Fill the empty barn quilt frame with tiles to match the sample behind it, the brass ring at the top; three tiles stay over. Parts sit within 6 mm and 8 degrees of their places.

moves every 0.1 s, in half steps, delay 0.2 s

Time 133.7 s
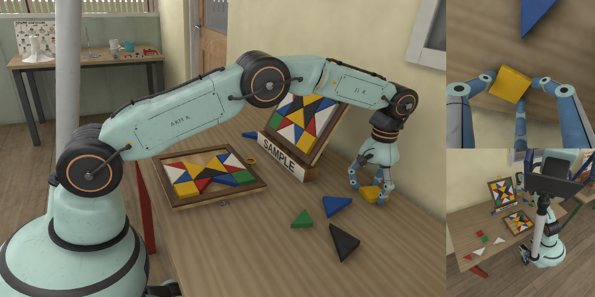C528 R599619428500600500485500599057t500447647i524514647m476514648e515542410

Rt500509499i496496498m503495498
Ri497495498m503494498
Rt500509499i497494498
Rm502495499
hold
R500496500
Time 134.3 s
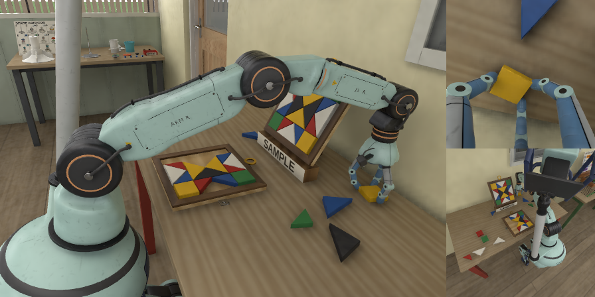C528 R599619428500600500485500599053t500449647i522514647m478515648e515542410

R503472500
R499448499
R475452493501506501500
R447468486501514501500
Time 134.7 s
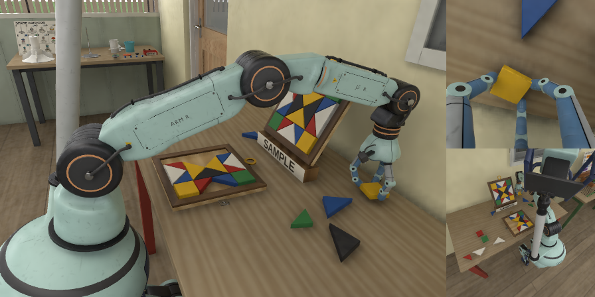C528 R599615428500600500485500599052t500449647i521514647m478515648e515542410

R416474482500524500500
R393476481500532500500
R379482486500534500500
R377492493499536501500
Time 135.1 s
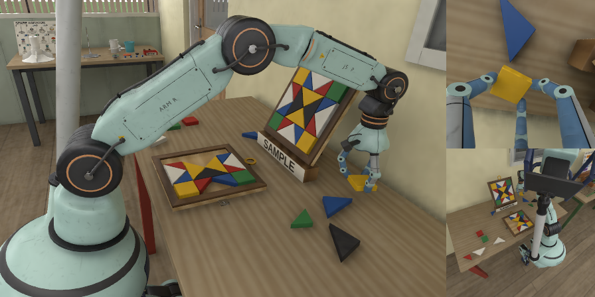C528 R588609425500600501496499600053t500449647i521514647m478515648e506525408

R377498504500540503500
R376498515500542503500
R378498527500542503500
R385498540500542503500
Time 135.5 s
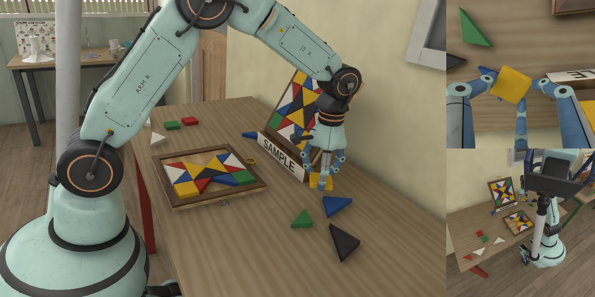C528 R558607424501600501528499596053t500449647i521514647m478515648e486505406

R390498554500544503500
R395498566500544503500
R403498577501542501500
R411500589503542503500
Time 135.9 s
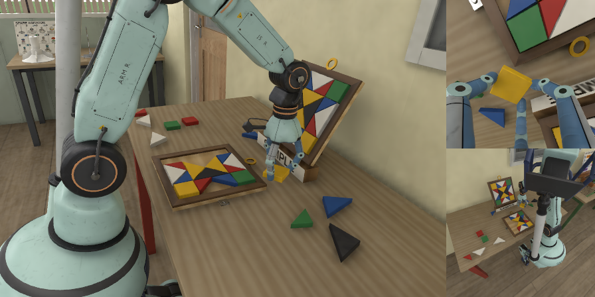C528 R535607432501600500554500584053t500449647i521514647m478515648e469495405

R419500598501540504500
R429500603500538503500
R435506607501536501500
R442512609503534503500
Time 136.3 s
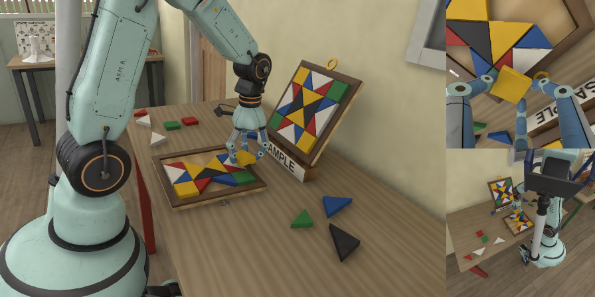C528 R514606452500600500580500560053t500449647i521514647m478515648e461492407

R457516593503528503500
R471514569501520501500
R485508538
R496502514
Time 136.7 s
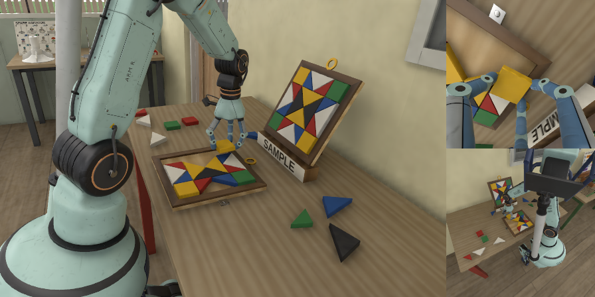C528 R502609473500600500592500540053t500449647i521514647m478515648e462494415

R500500503503500500500
hold
hold
R497508500
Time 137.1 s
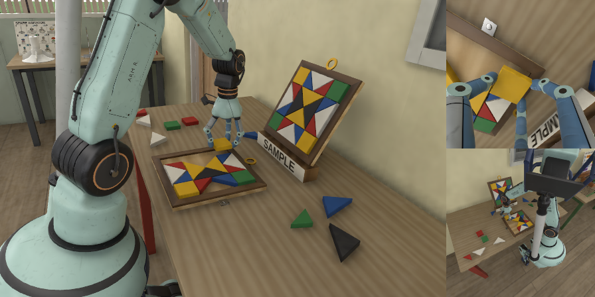C528 R501610476500600500593500538053t500449647i521514647m478515648e463496418

R496516501
R496520501
R499520501
R503514500
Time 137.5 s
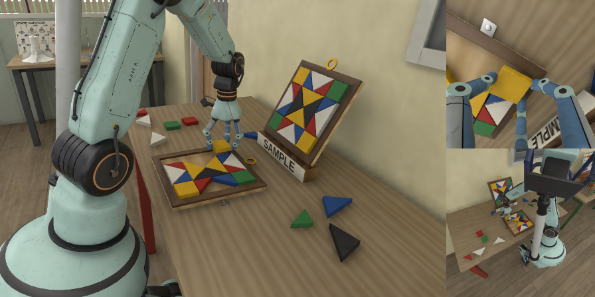C528 R501612476500600501592500538053t500449647i521514647m478515648e464496418

R506504500
hold
R501500499
hold
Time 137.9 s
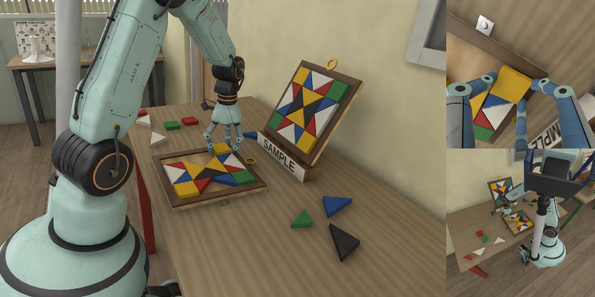C528 R501614476500600501592500538053t500449647i521514647m478515648e465497420

R500500500
Rt500493500i503501500m498501500
Ri502501500m497502500
Rt500493500
Rt500493499i503501500m498501500
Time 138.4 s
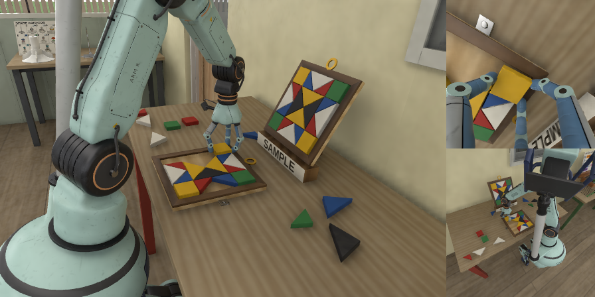C528 R501614476500600501592500538054t500448647i522514647m478515648e465497420

Rm499499500
Rt500496500m499499499
Ri501500500
hold
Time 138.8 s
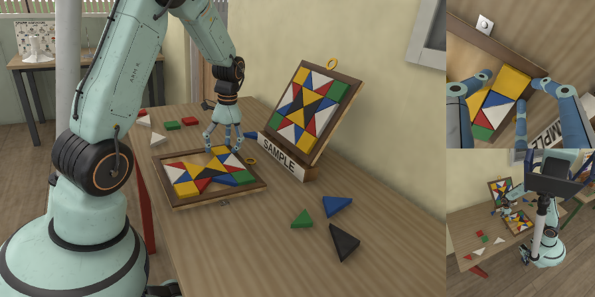C528 R501614476500600501592500538064t500438647i525515647m475516648e465497420

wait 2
R500478500
R498458504499498501500
R482466522499486501500
R463484542500470500500
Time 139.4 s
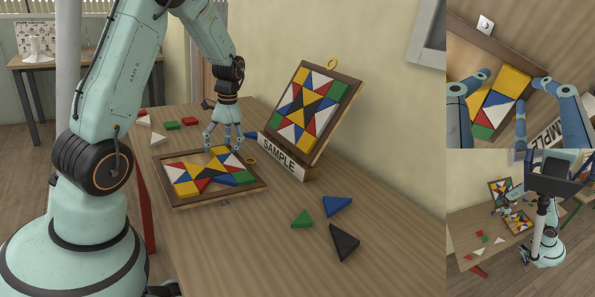C528 R501612476500600501592500538066t500436647i526516647m474515647e464496419

R442494567500452500500
R425494584500438500500
R419496592500432500500
R418500594500430500500
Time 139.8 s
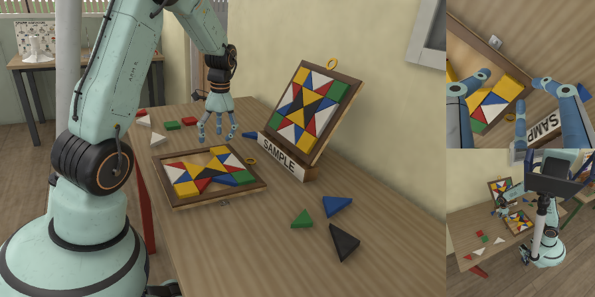C528 R494607485500600500582500557066t500436647i526516647m474515647e462496421

R418502594501432501500
R419502592501432501500
R419500592501432501500
R418502594501432501500
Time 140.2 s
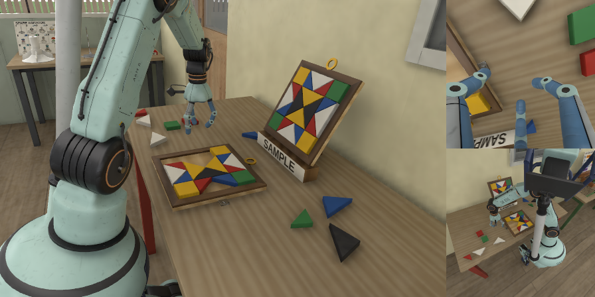C528 R475607505500600499542501591066t500436647i526515647m474515647e458500433

R419512590501434501500
R424520586503436500500
R439524569503448500500
R458526549501464501500
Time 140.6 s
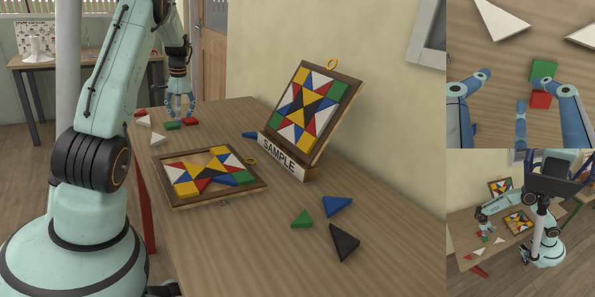C528 R457608525500600499491501600066t500436647i526515647m474515647e452508448

R478516526501482501500
hold
R500500500
hold
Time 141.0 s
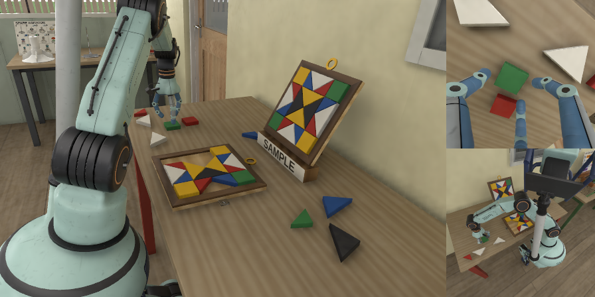C528 R447612537500600499463501593066t500436647i526515647m474515647e448516458

R501504501
R504518502501498499500
R507532505
R504532504
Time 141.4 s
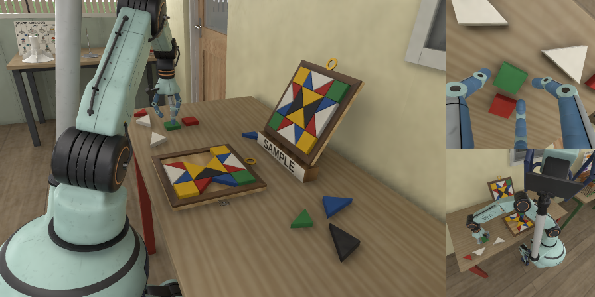C528 R447613537500600500463500593066t500436647i526515647m474515647e448516458

R501528501501500501500
R501516499
R500504500
hold
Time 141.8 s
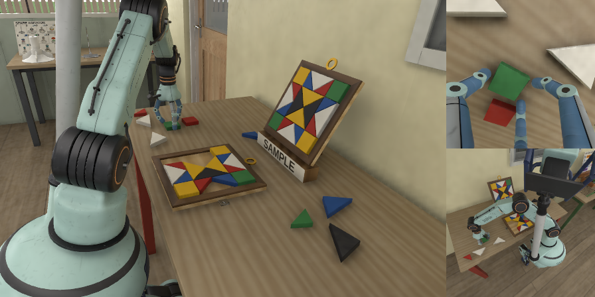C528 R448619538500600500462500593066t500436647i526515647m474515647e449518460

hold
Rt500508500i498498500m502498500
hold
Rt500508500i498498500
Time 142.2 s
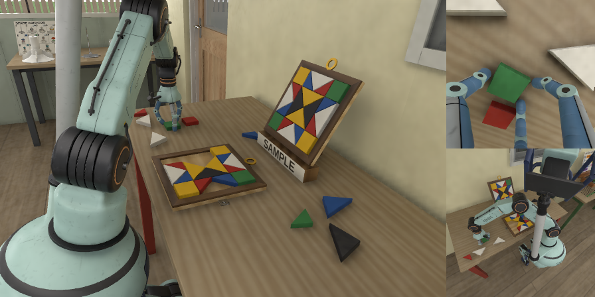C528 R448620538500600501462499593066t500437647i526515647m474515647e449519460

Rt500508500i497498500m502499500
Rt500508500m503499500
Rt500508500i497498500
Rt500508499m502498500
